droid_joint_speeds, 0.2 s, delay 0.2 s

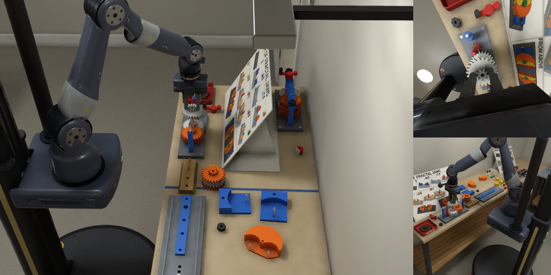R joints -38 34 93 0 53 132, 402 267 929, 0 1 -100, 100 -7 0, 30. Torso joints 505. Base. Camera 527 -1120 2022, -4 75 -67, 100 4 -2

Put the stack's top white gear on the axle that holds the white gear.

[0.00, 0.15, 0.04, 0.00, -0.19, 0.00, 0.81, 0.000, 0.000, 0.000, 0.00]
